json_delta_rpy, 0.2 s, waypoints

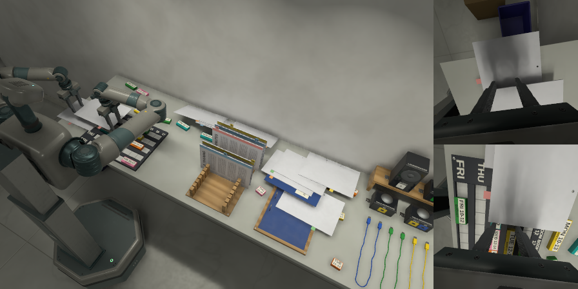R 473 51 80, -1 -7 -100, 100 -1 -1, 54. L 476 371 66, 1 -4 -100, 100 -1 1, 54. Base. Camera -316 -1044 1387, 56 29 -77, 48 -88 2

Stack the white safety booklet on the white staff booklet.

{"right": {"position": {"x": -11.0, "y": 68.2, "z": 3.1}, "rotation": {"roll": 2.1, "pitch": -0.7, "yaw": 0.2}}, "left": {"position": {"x": -13.0, "y": 50.7, "z": 0.2}, "rotation": {"roll": -2.0, "pitch": 0.6, "yaw": 0.2}}}
